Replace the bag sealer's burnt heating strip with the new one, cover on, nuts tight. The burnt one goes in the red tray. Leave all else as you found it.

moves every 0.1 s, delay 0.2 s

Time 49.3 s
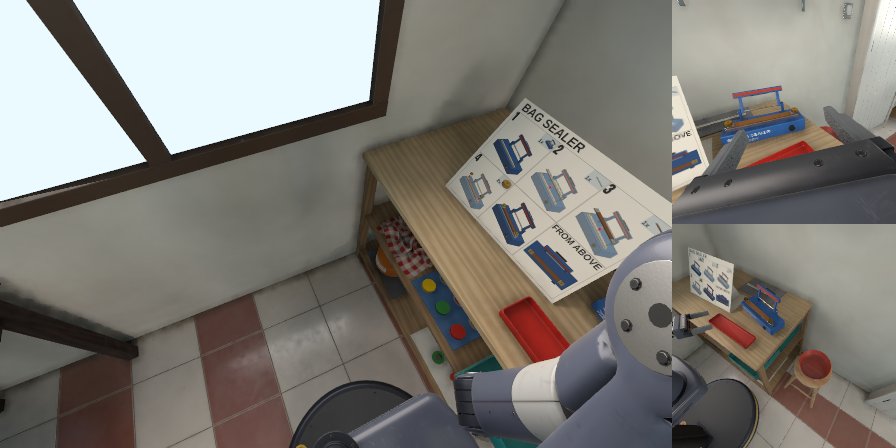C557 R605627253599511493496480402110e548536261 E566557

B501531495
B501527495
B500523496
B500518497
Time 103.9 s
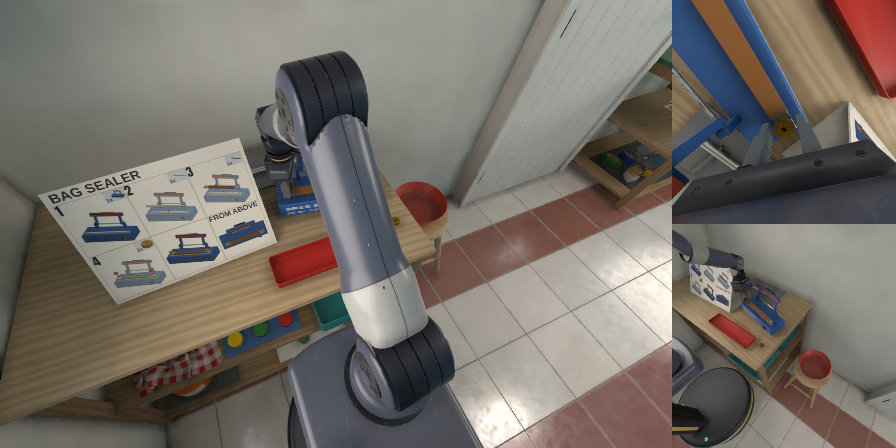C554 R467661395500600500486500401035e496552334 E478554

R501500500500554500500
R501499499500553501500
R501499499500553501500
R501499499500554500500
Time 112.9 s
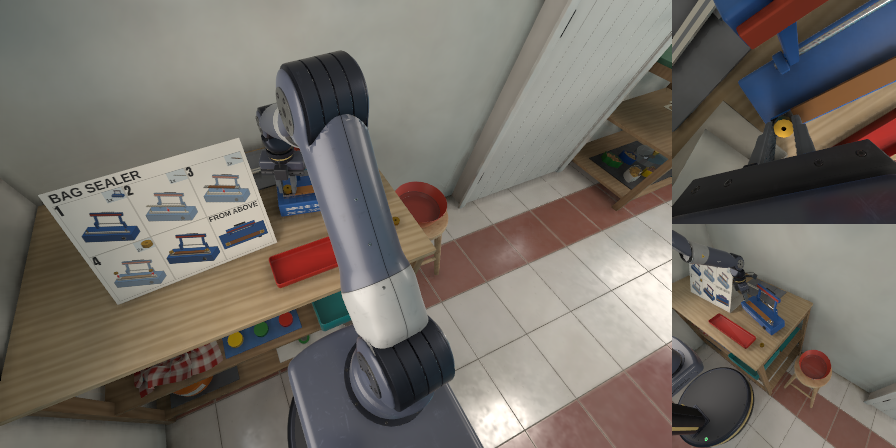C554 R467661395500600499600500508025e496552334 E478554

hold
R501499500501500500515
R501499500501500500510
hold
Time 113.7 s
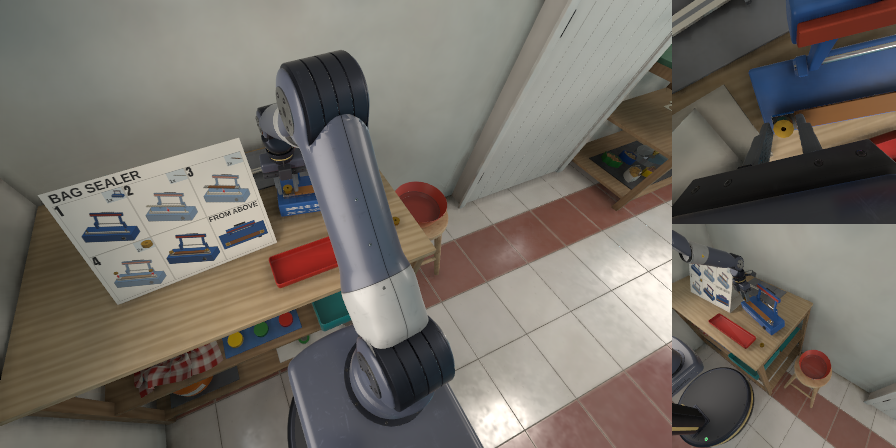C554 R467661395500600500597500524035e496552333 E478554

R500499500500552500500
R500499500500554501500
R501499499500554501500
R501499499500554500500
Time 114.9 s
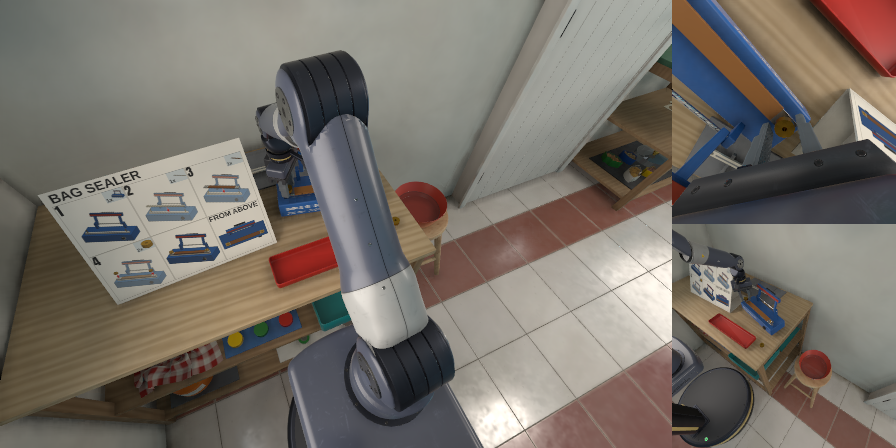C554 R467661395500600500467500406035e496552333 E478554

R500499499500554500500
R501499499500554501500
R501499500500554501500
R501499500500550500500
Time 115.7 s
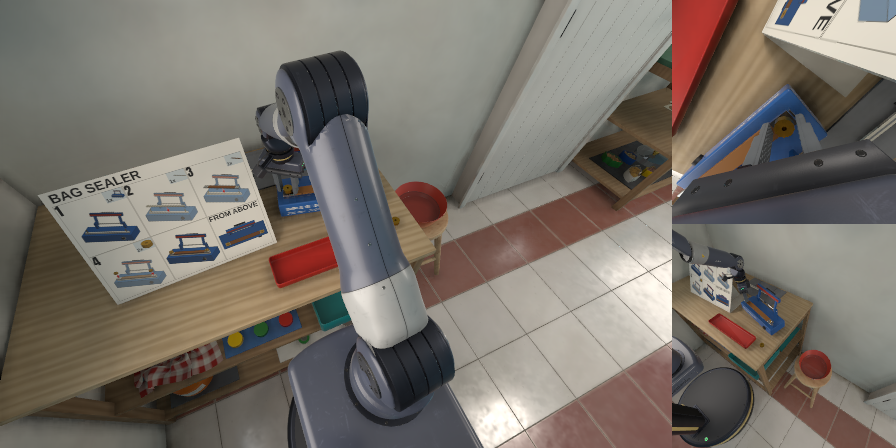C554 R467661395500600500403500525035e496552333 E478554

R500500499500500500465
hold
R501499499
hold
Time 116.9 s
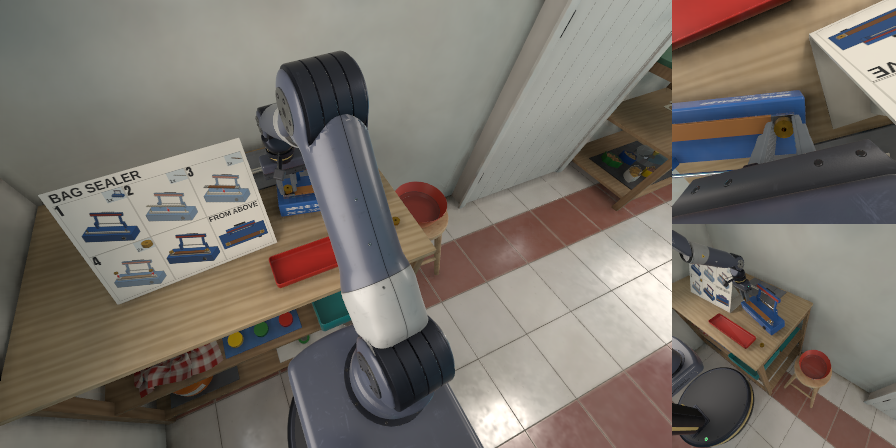C554 R467661395500600500411500455025e496552334 E478554

R501499499500446500500
R501499500500446500500
R501499500501447500500
R501499500501447500500
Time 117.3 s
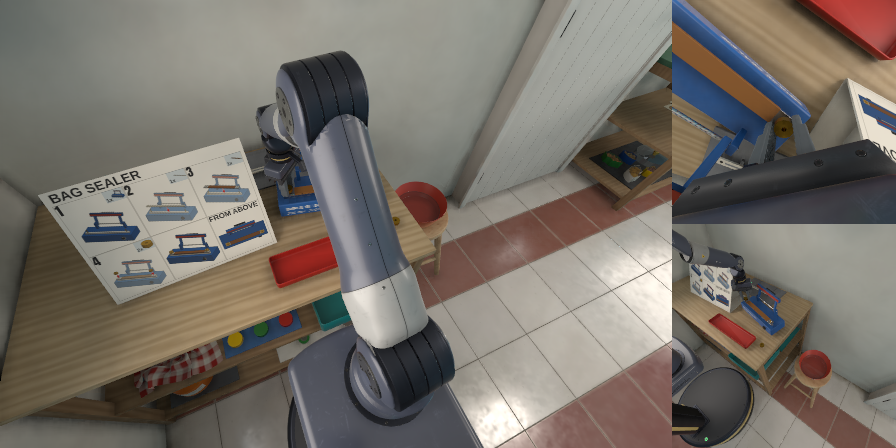C554 R467661395500600499472499404025e496552334 E478554

R501499499501446500500
R501499499501446500500
R501499499501446500500
R501499499501446500500
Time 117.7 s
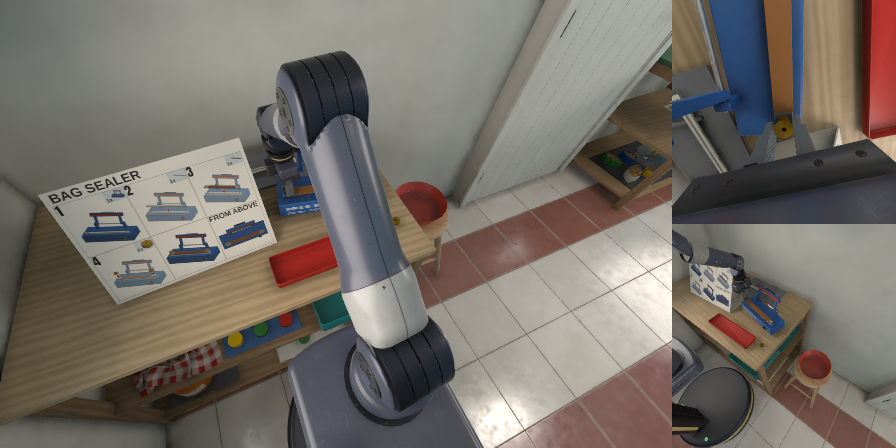C554 R467661395500600499550500413025e496552334 E478554

R501499499501446500500
R501499499500447500500
R501499499500451500500
R501499499500468500500
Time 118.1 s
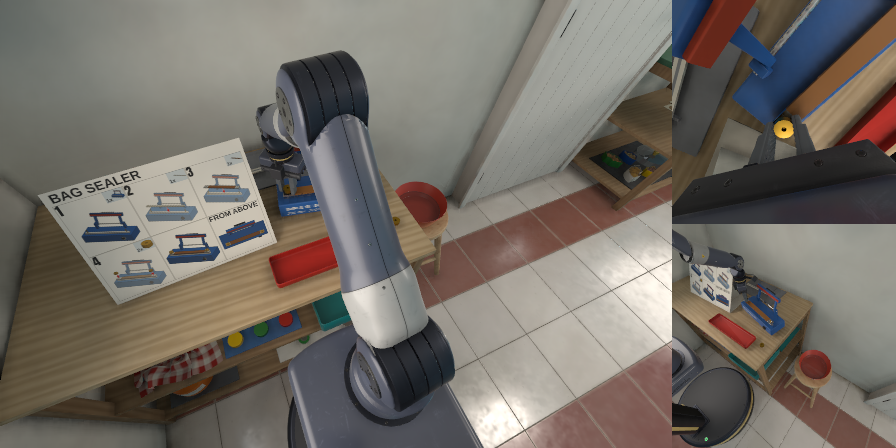C554 R467661395500600500597500478025e496552333 E478554

hold
hold
hold
R501499499500500500514
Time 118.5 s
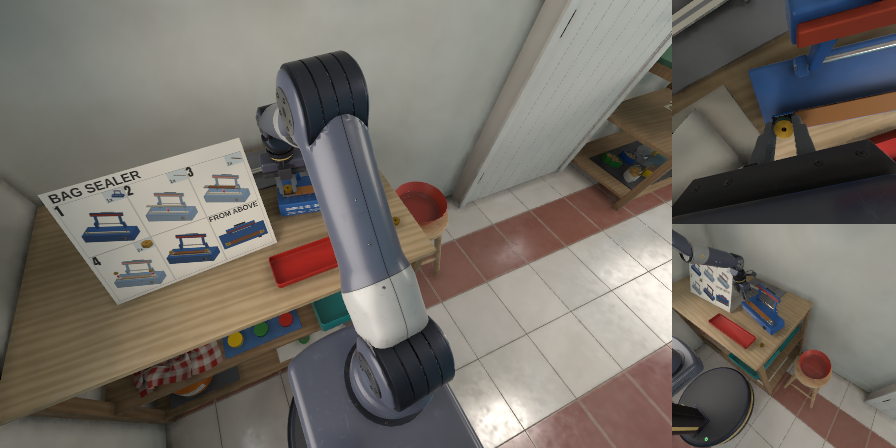C554 R467661395500600499597500525025e496552333 E478554

R501499499500500500510
hold
R501499500
R501499500501512500500
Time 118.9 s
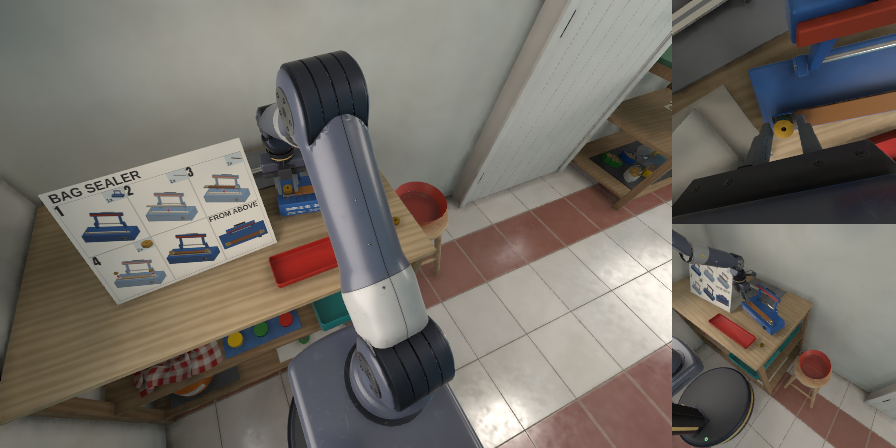C554 R467661395500600499597500525035e496552334 E478554

R501499499500533500500
R500499499500548500500
R501499500500553500500
R501499499500553500500
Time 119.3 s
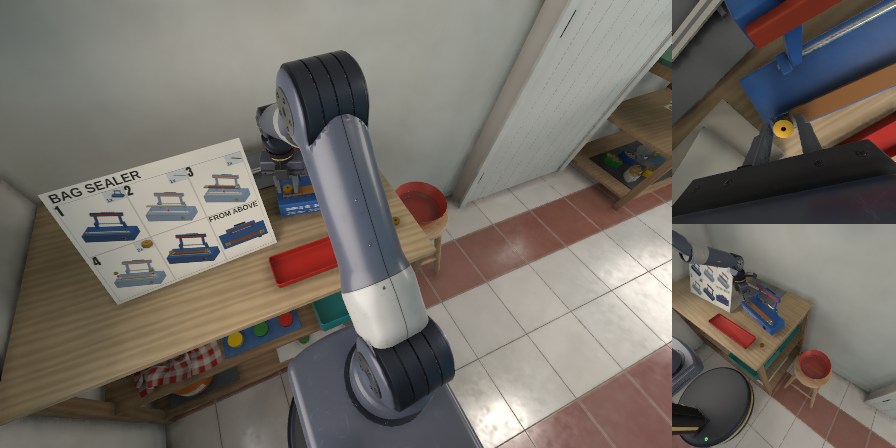C554 R467661395500600500600500491035e496552333 E478554

R501499499500554500500
R500499499500553500500
R501499500500553501500
R501500500500553501500
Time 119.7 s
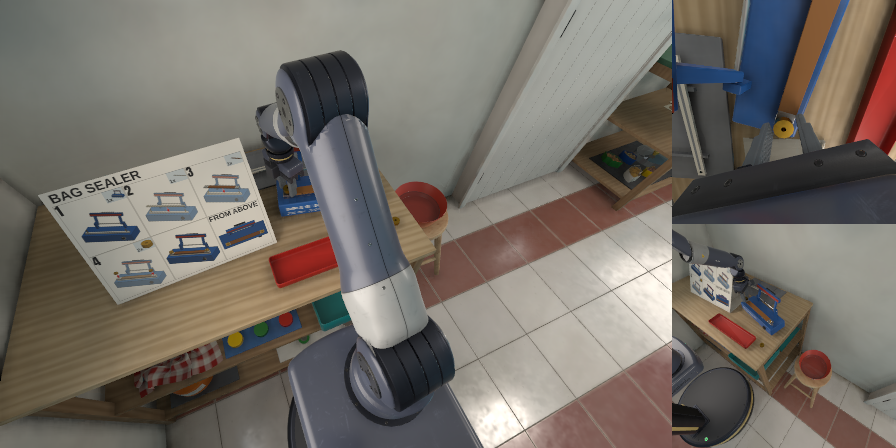C554 R467661395500600500562499422035e496552333 E478554

R501499499500554500500
R501499499500554500500
R501499499500554500500
R501499499500553500500
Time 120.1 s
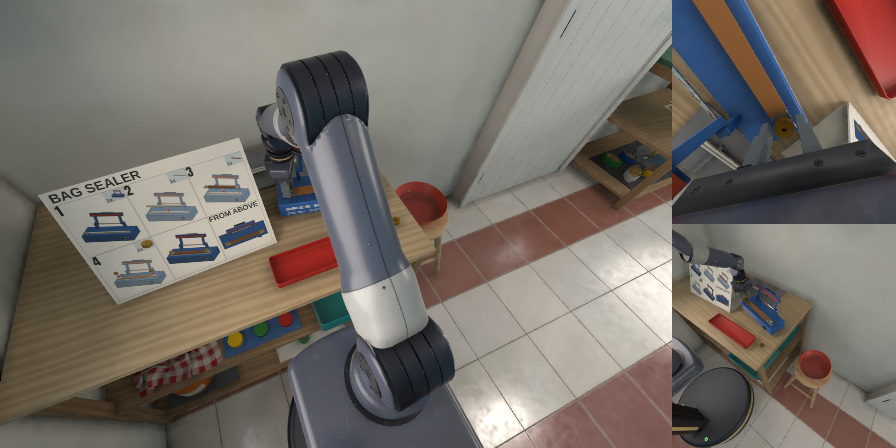C554 R467661395500600500486500401035e496552333 E478554

R500499500500554500500
R500499500500553501500
R501500499500554501500
R501499499500554500500
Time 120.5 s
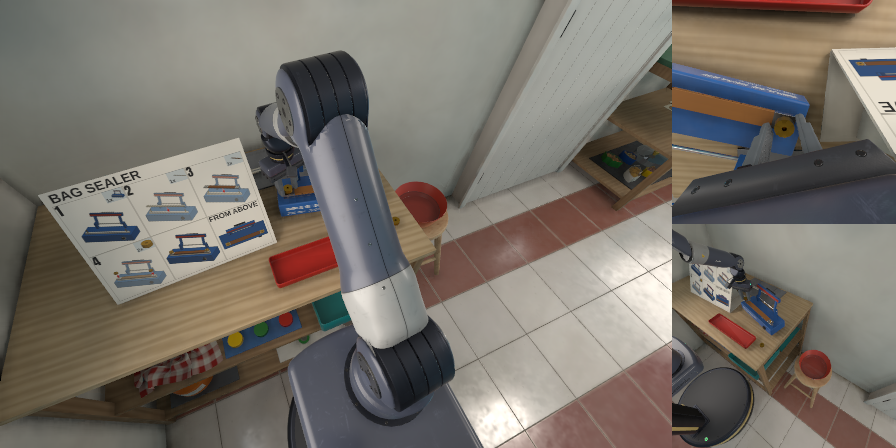C554 R467661395500600500419500442035e496552333 E478554

R501499499500553500500
R501499499500542500500
R501499499500520500500
hold
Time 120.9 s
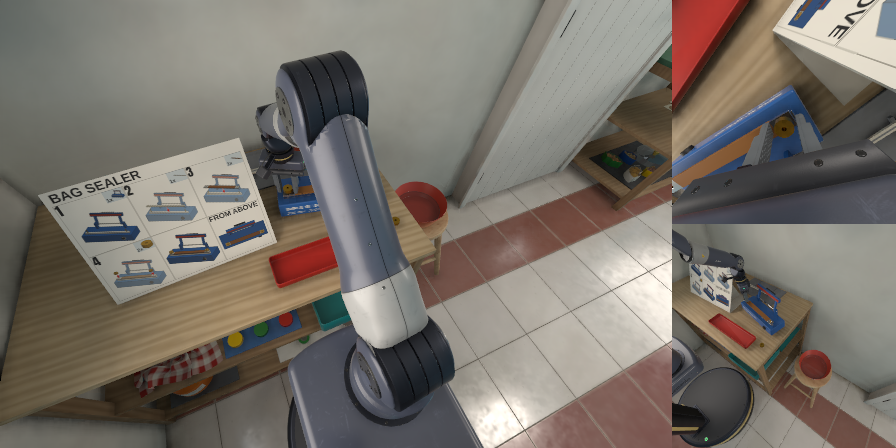C554 R467661395500600500402500517035e496552333 E478554

hold
R501500500500499500465
hold
hold
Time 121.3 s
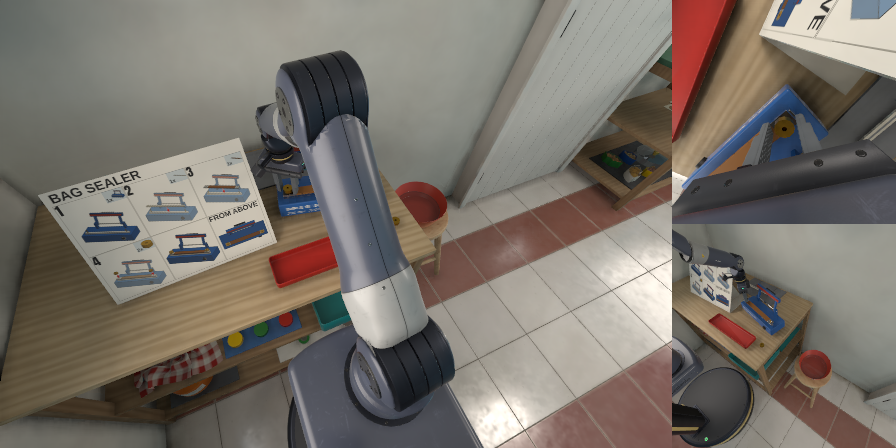C554 R467661395500600499404500527035e496552333 E478554

R501499499
R501499499501497500500
R501499499501478500500
R501499499500457500500
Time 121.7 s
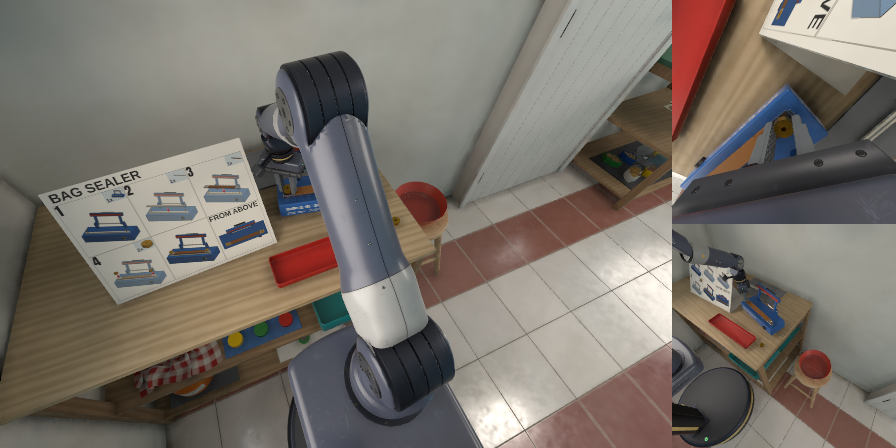C554 R467661395500600500403500526026e496552334 E478554

R501499499500448500500
R501499499500446500500
R501499499500447500500
R502499499500447499500
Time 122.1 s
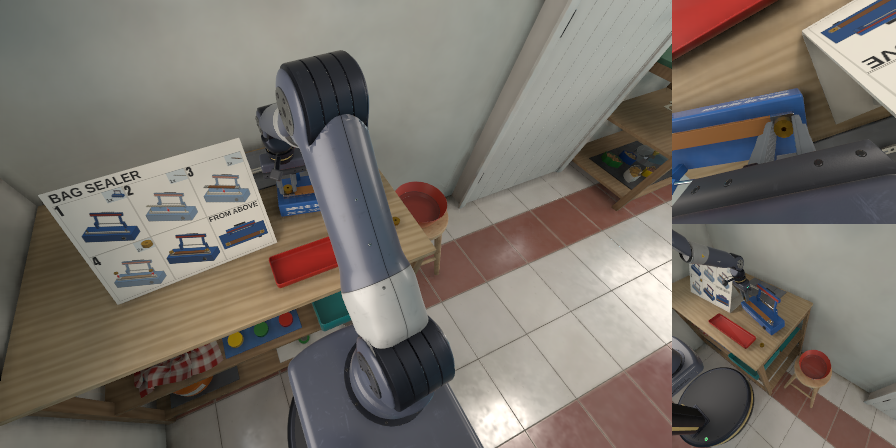C554 R467661395500600500407500464025e496552333 E478554

R502499499500447499500
R502499499500446499500
R502499499500446499500
R502499499500447499500
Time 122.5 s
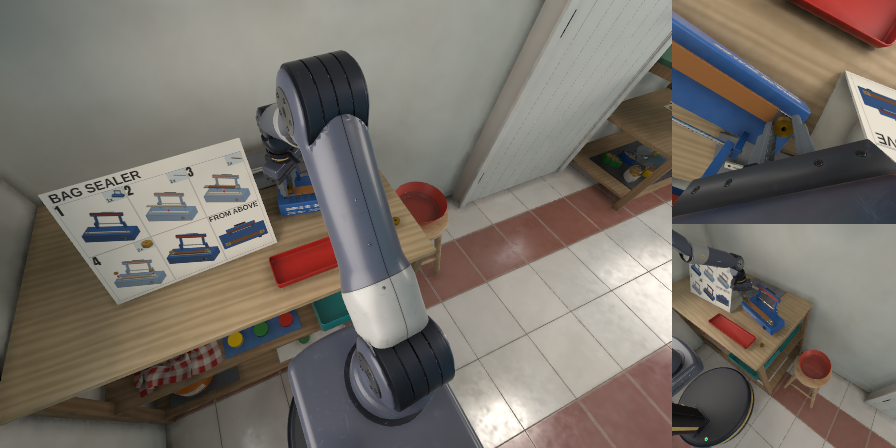C554 R467661395500600500462500408025e496552333 E478554

R502499499500446499500
R502499500501446499500
R502499500501447500500
R502499500500446500500
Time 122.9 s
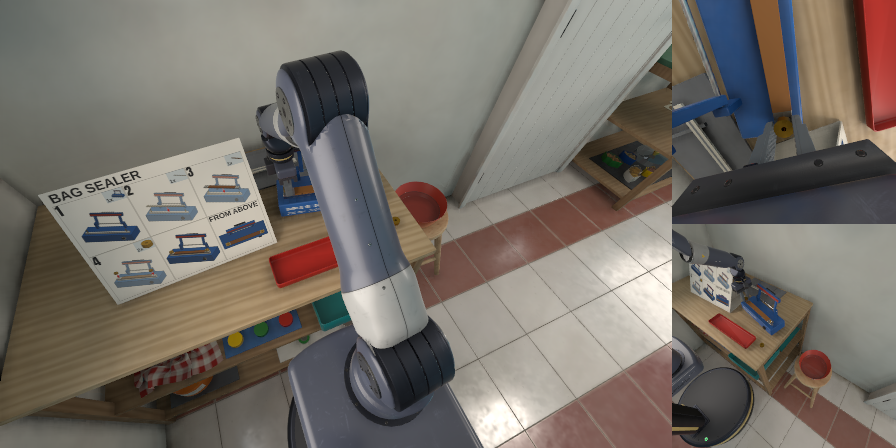C554 R467661395500600499541500409025e496552333 E478554

R502499500501447499500
R502499500501446500500
R501499500500446500500
R501499500500449499500
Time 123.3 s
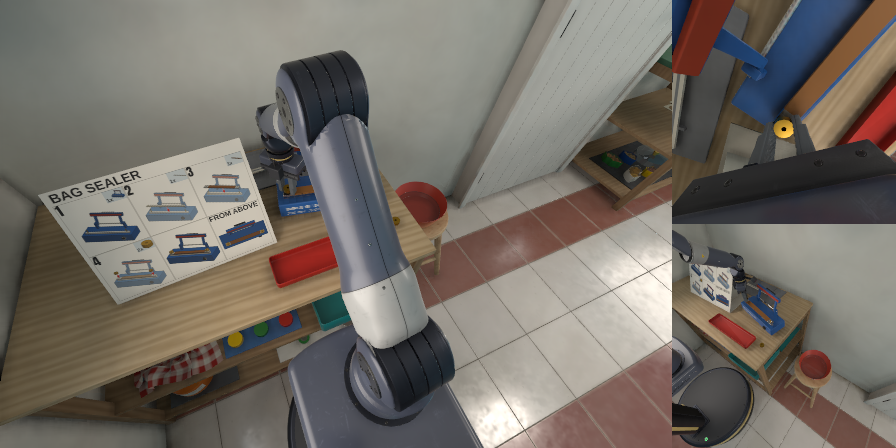C554 R467661395500600500594500467025e496552333 E478554

R501499500501469500500
R501499500500489500500
hold
hold
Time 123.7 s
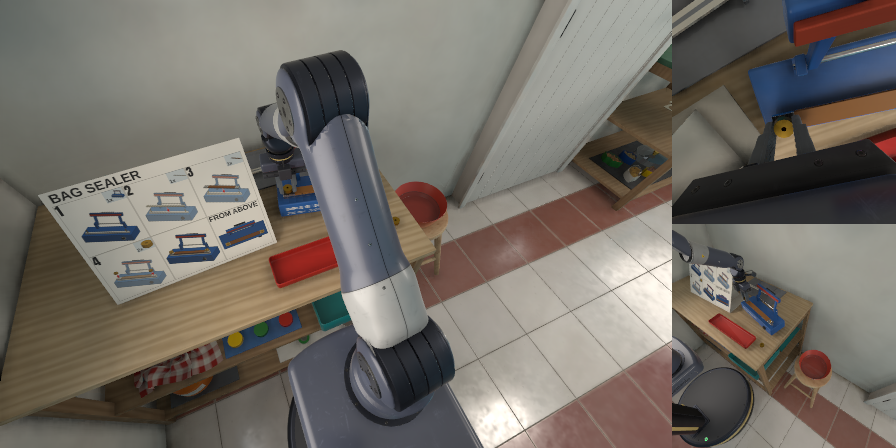C554 R467661395500600500597500524025e496552333 E478554

R501499500501500500514
R501499500501500500510
hold
hold
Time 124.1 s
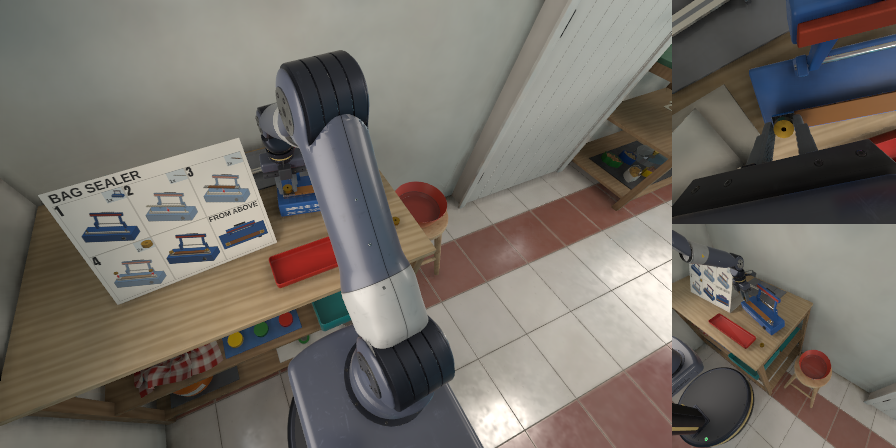C554 R467661395500600500597500525035e496551333 E478554

R501499499500504500500
R501499499500523500500
R501499499500543500500
R501499499500551500500
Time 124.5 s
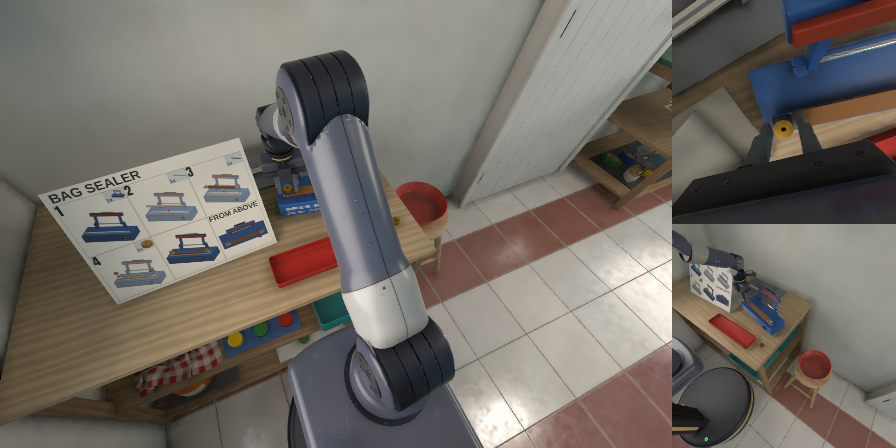C554 R467661395500600500598500518035e496552333 E478554

R501499500500554501500
R500499500500554501500
R501499499500554500500
R501500499500554500500
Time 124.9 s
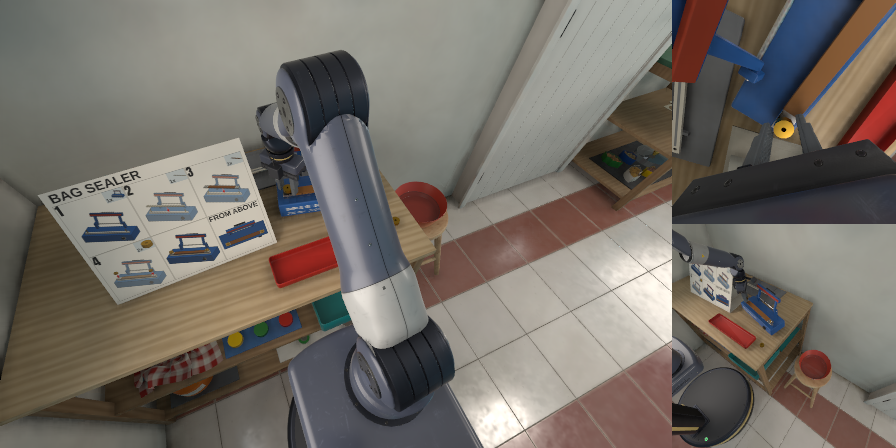C554 R467660395500600500577500436035e496552333 E478554

R501499499500553500500
R501499499500553501500
R500499499500554501500
R501499499500554500500
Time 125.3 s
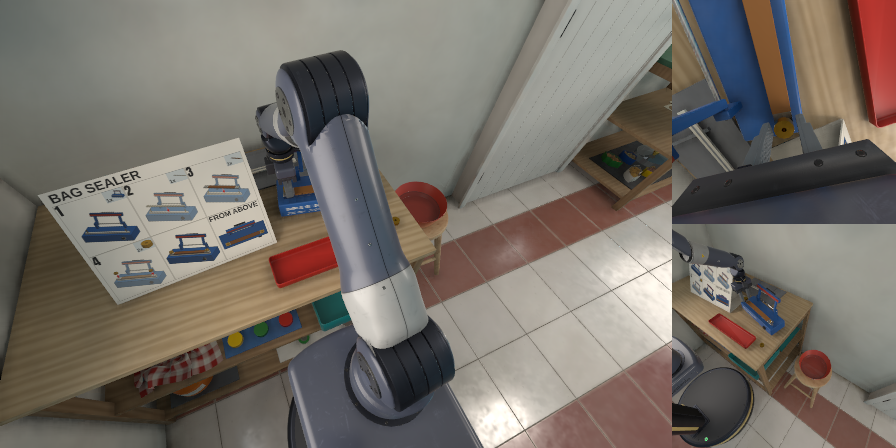C554 R467661395500600500517500401035e496552333 E478554

R501499500500554500500
R501500500500554501500
R501500499500554501500
R500499499500554500500
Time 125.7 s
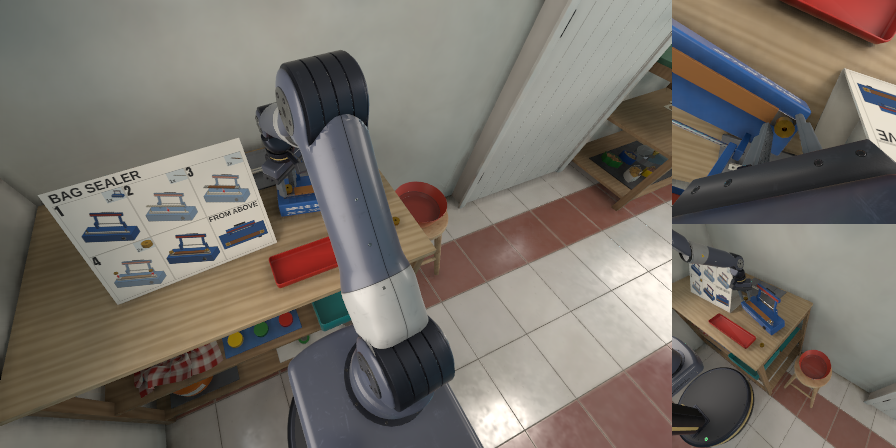C554 R467660395500600500439500420035e496552333 E478554

R500499499500554500500
R501499499500553500500
R501499499500550501500
R501499500500531501500
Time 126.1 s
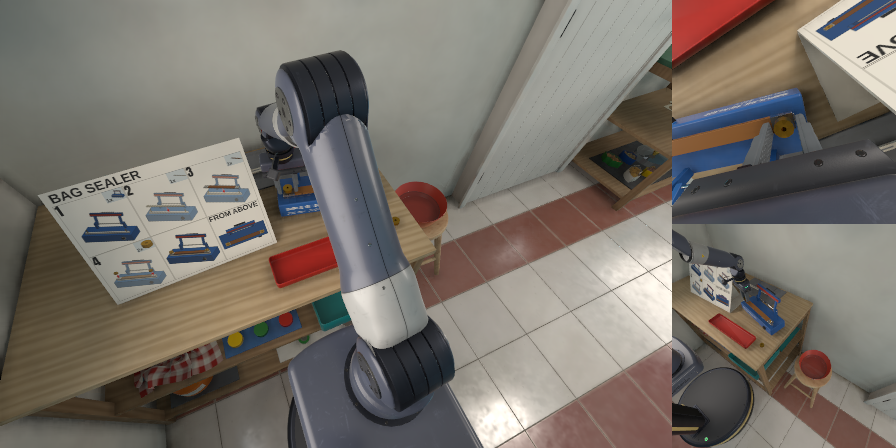C554 R467661395500600500400500500035e496552333 E478554

hold
hold
R501499499500500500500
hold
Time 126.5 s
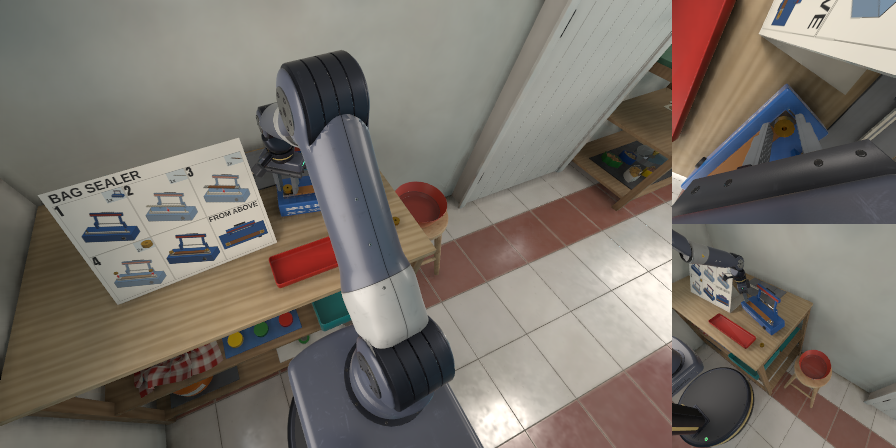C554 R467661395500600500404500527035e496552333 E478554

hold
R500499499500500500465
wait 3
R501500499500496500500
R501500499500477500500
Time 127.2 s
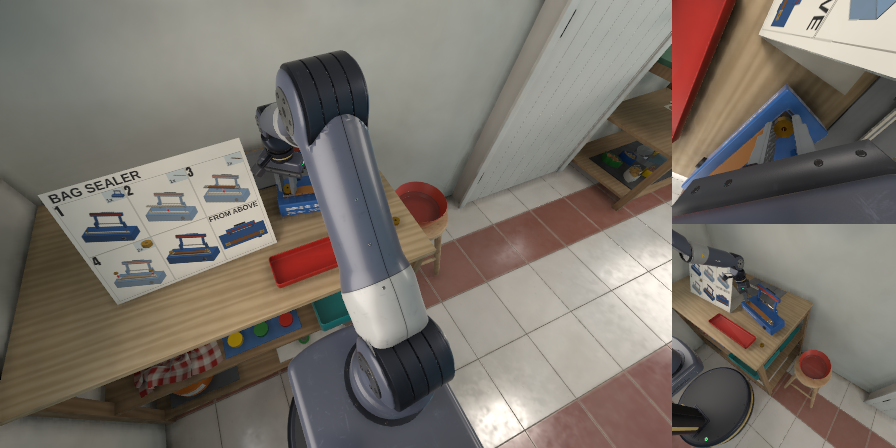C554 R467660395500600500404500527026e496552333 E478554

R501500499500457500500
R501500499500448500500
R501500500500447500500
R501500500500447500500
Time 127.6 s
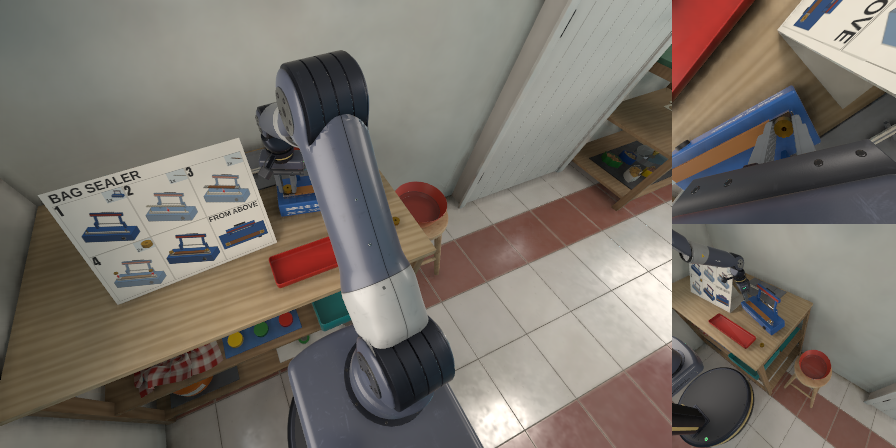C554 R467660395500600500400500493025e496552333 E478554

R501500500501447500500
R501500499501446500500
R501500499500446499500
R501500499500447499500
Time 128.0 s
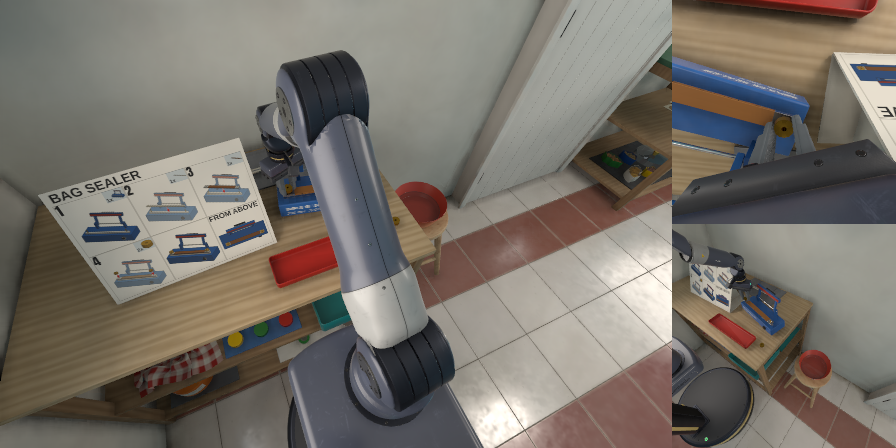C554 R467660395500600500436500423025e496552333 E478554

R501500500500446500500
R501500500500447500500
R501500500501446500500
R501500499501445500500
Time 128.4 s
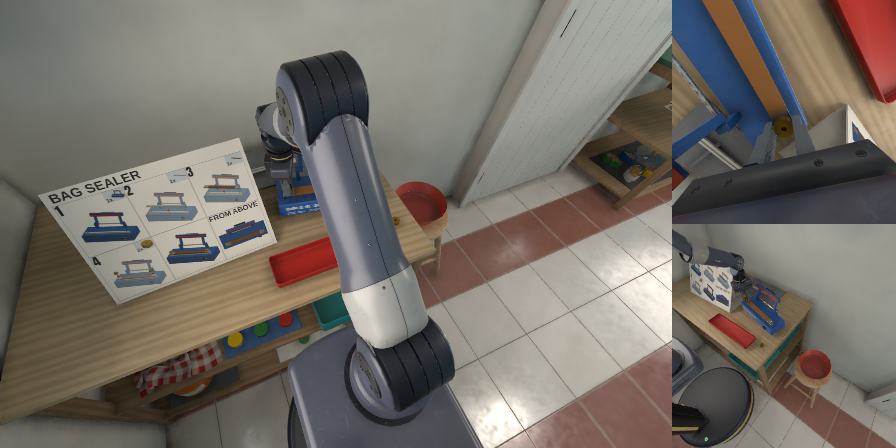C554 R467660395500600499512499401025e496552333 E478554

R501499499501446500500
R501500500500446500500
R501500500500447500500
R501500500501446500500
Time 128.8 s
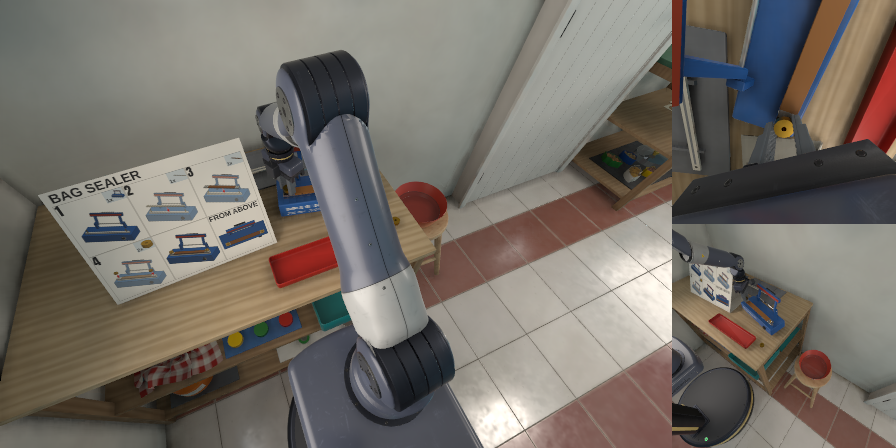C554 R467660395500600500581500441025e496551333 E478554

R501500500501450500500
R501500500501469500500
hold
R501500500500498500500
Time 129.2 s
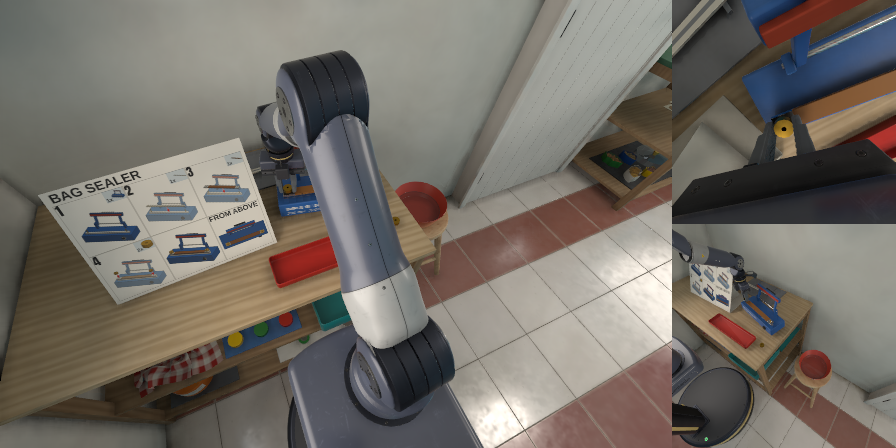C554 R467660395500600499599500516025e496552333 E478554

hold
hold
R501500500500501500514
R501500499501501500510
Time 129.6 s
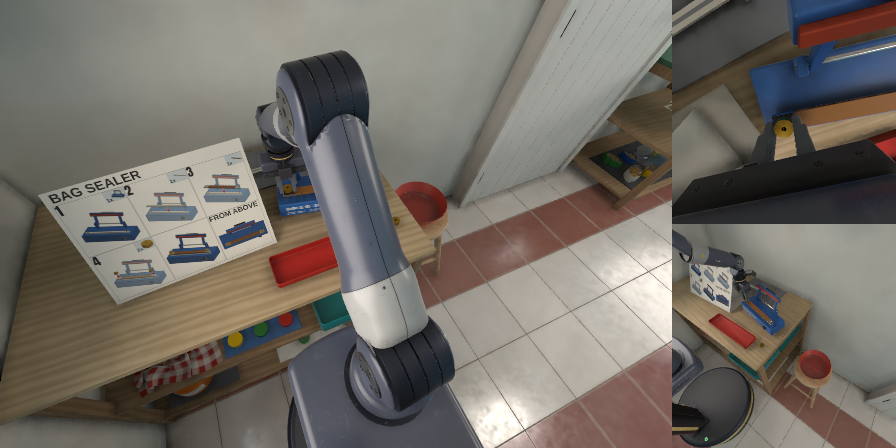C554 R467660395500600499597500525025e496552333 E478554

R501499499
R501498499500500500500
R501499500500504500500
R501500500500522500500
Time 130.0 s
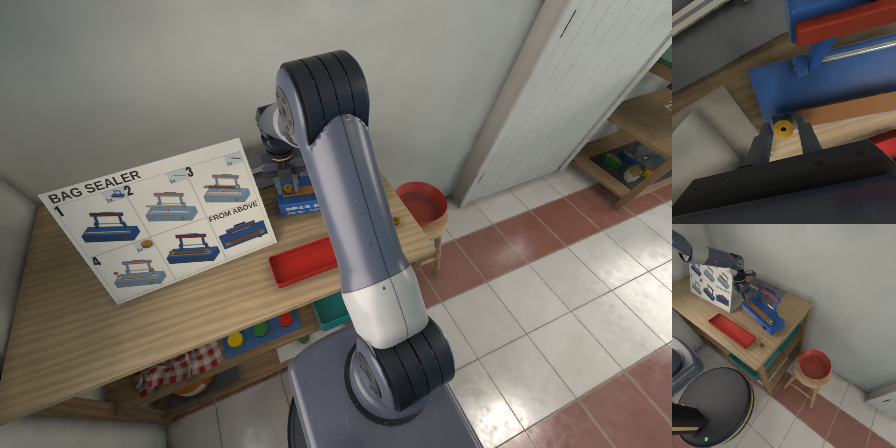C554 R467660395500600500597500525035e496551333 E478554

R501499499500542500500
R500499499500552500500
R500499499500553501500
R501499499500554501500
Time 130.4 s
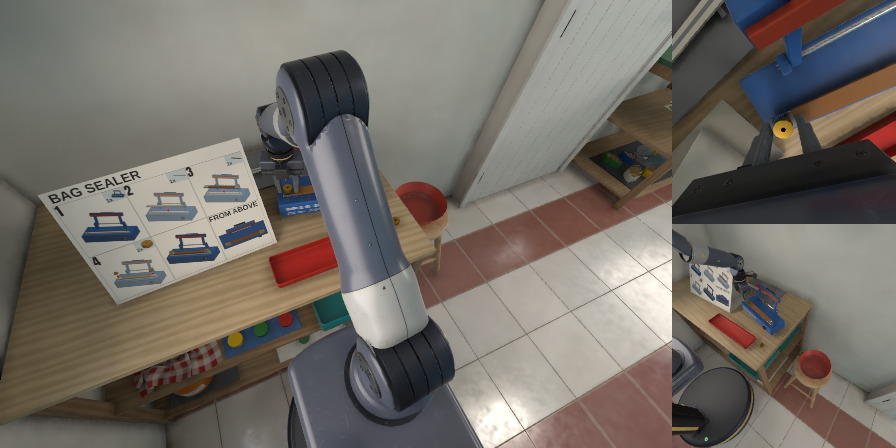C554 R467660395500600500600500492035e496552333 E478554

R501499500500555500500
R501499500500554500500
R501500499500553500500
R501499499500554500500
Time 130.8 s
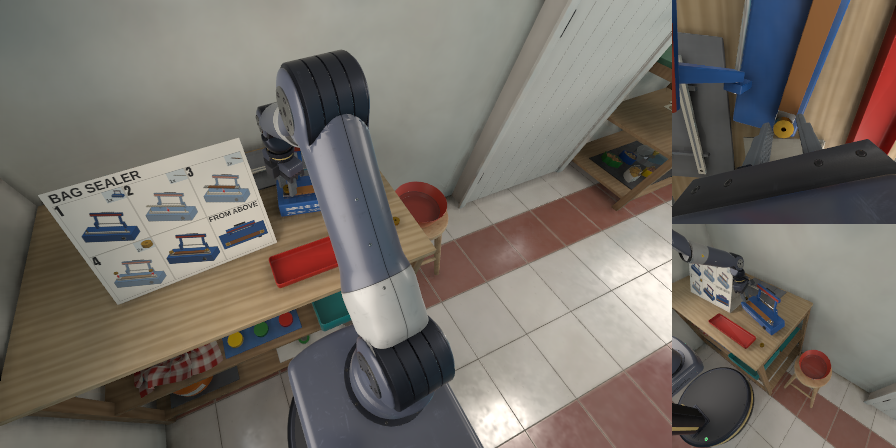C554 R467660395500600500562500422035e496552333 E478554

R500499499500554501500
R501499499500554501500
R501499499500553500500
R501499500500553500500
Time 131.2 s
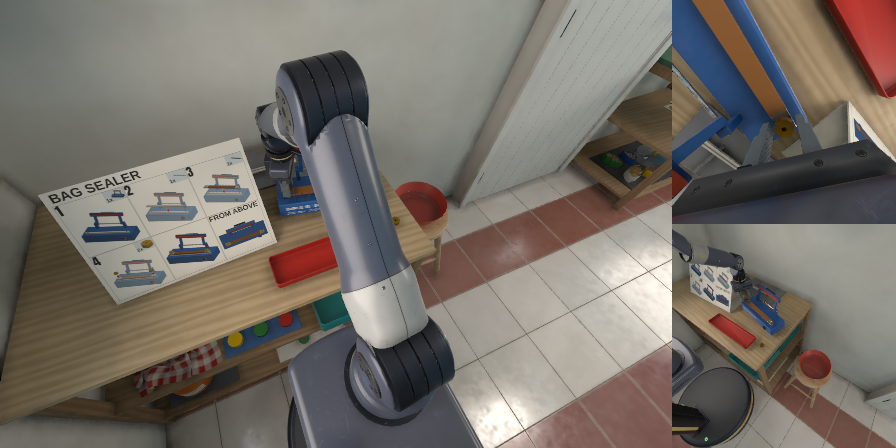C554 R467660395500600500486500401035e496551333 E478554

R501500500500554500500
R501500499500554501500
R500499499500554501500
R501499499500554500500
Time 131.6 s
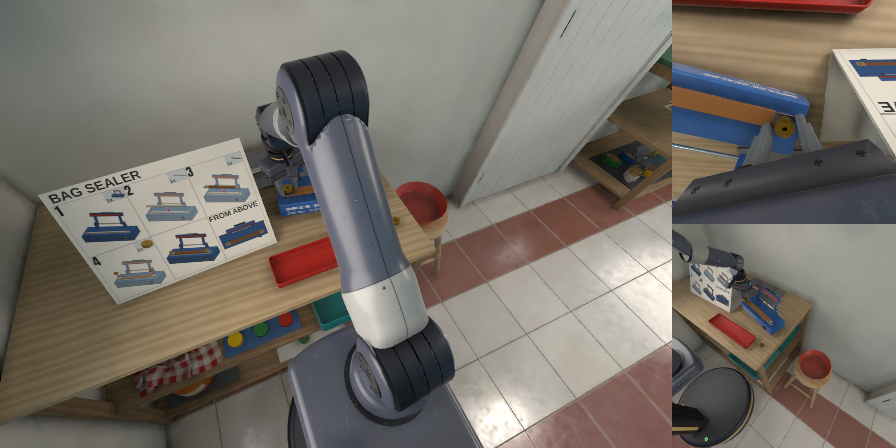C554 R467660395500600500419500442035e496552333 E478554

R501499499500550500500
R501499499500531500500
R501499500500511500500
hold
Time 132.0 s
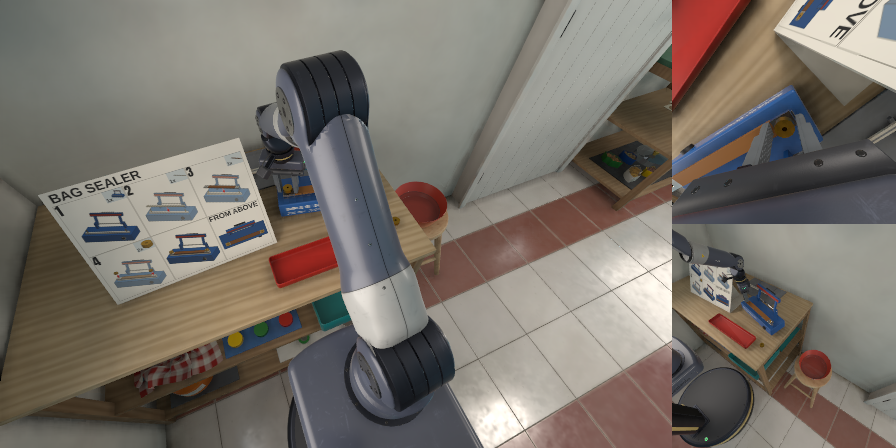C554 R467660395500600500402500517035e496552333 E478554

hold
R500499499500500501465
hold
hold
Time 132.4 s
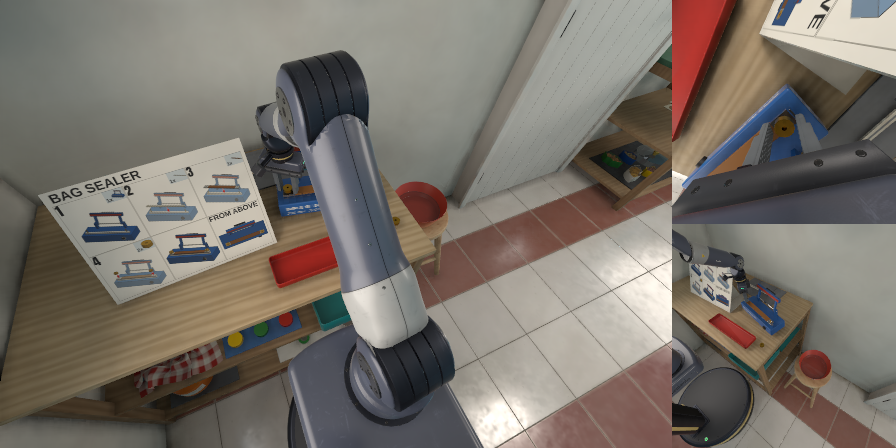C554 R467660395500600499404501527035e496552333 E478554

hold
R501499499501496500500
R501499499501477500500
R501499499500457499500
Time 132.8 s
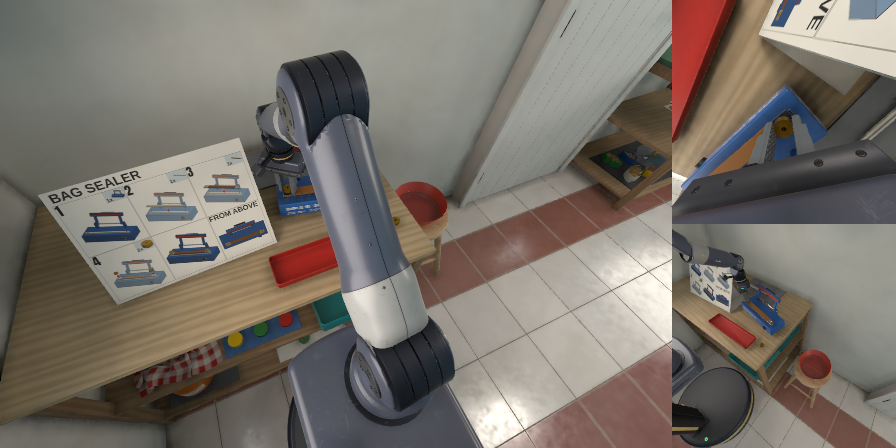C554 R467660395500600499404500527026e496552333 E478554

R501499499500449499500
R501499499500447500500
R501499499500446499500
R502499499500447499500
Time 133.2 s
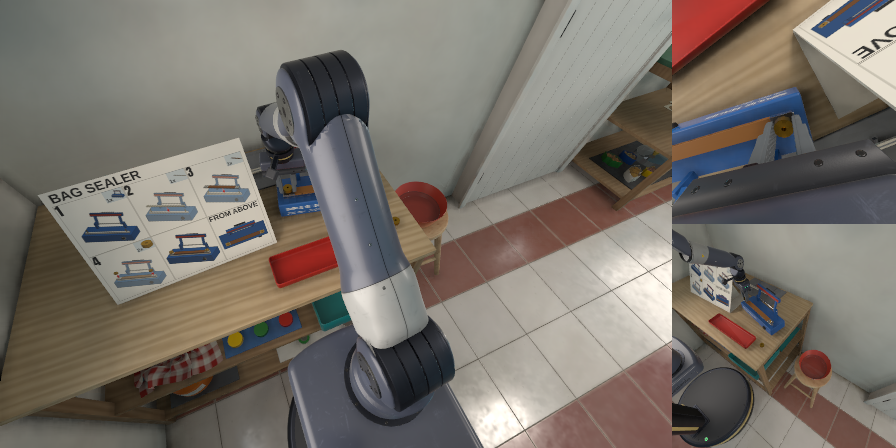C554 R467660395500600500403500474025e496551333 E478554

R502499499500447500500
R502499499500446499500
R502499499501445499500
R502499499500445500500
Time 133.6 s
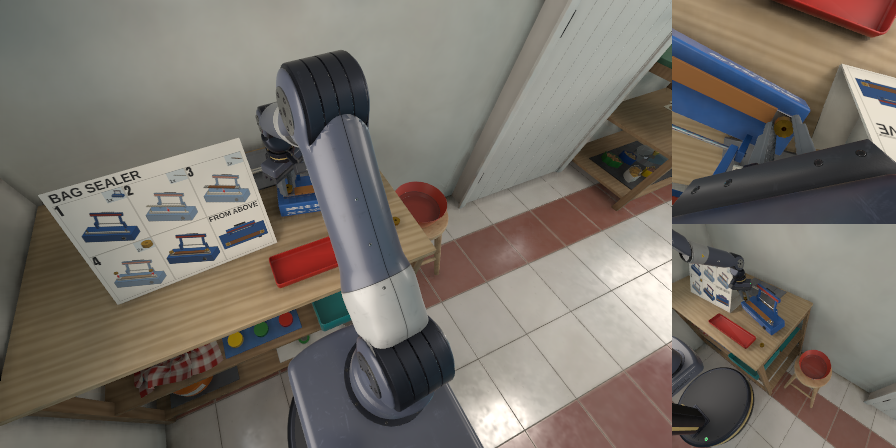C554 R467660395500600500452499412025e497551333 E478554

R502498499500447499500
R502498500501447499500
R502497500500446500500
R502497500500446500500
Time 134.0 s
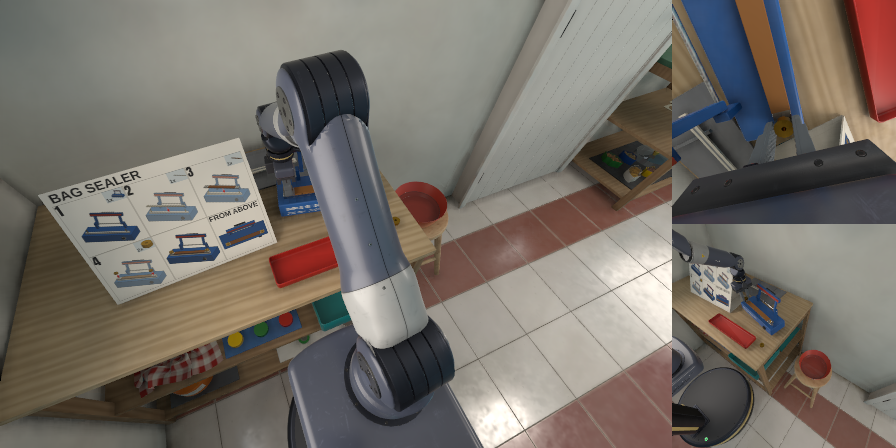C554 R467660395500600499532500405025e497551333 E478554

R501497500501447500500
R501496500501446500500
R501496500501446500500
R501496500501450500500
